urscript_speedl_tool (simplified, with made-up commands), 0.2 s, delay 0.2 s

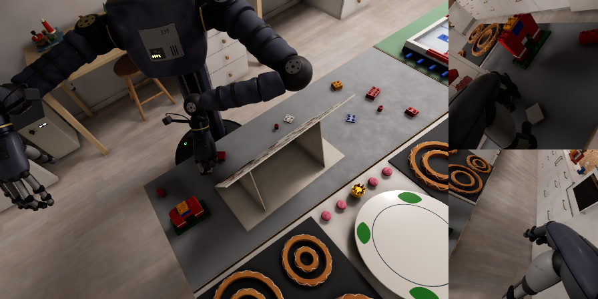R -503 461 264, 0 100 0, 29 0 -96, 96, tips 15 -12 123, 21 106 124, 4 106 125, -13 107 122, -28 104 102. L -199 760 443, 0 100 -1, -7 1 100, 26, tips 16 -18 106, 16 -75 107, 6 -44 74, -10 -40 66, -21 -39 60. Base. Camera 796, -15 83 54, 98 17 0

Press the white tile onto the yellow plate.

right: speedl(in_tool([0.000, 0.000, 0.000, 0.00, 0.00, 0.00]), a=5)
right: rq_move(0)
right: set_thumb([0.000, 0.000, 0.000])
right: set_index([0.000, 0.000, 0.000])
right: set_middle([0.000, 0.000, 0.000])
right: set_ring([0.000, 0.000, 0.000])
right: set_little([0.000, 0.000, 0.000])
left: speedl(in_tool([-0.001, -0.001, 0.004, 0.00, 0.00, 0.00]), a=5)
left: rq_move(186)
left: set_thumb([0.000, 0.000, 0.000])
left: set_index([0.000, 0.000, 0.000])
left: set_middle([0.000, 0.000, 0.000])
left: set_ring([0.000, 0.000, 0.000])
left: set_little([0.000, 0.000, 0.000])
set_base([0.000, 0.000, 0.00])
